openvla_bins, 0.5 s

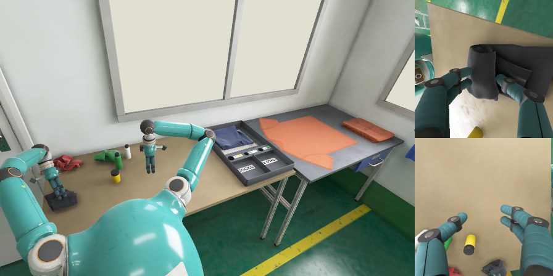R -292 145 1142, -8 83 55, 20 55 -81, 59, tips 0 -39 145, 12 37 147, -12 38 147. L -715 281 1076, 35 93 12, -62 14 78, 42, tips 0 30 145, 12 -29 147, -12 -29 146. Base. Camera 1727, 8 -83 -55

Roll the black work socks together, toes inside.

128 128 128 128 128 128 121 128 128 128 128 128 128 128 128 128 121 122 132 143 120 142 103 128 132 128 128 124 128 128 125 128 128 128 128
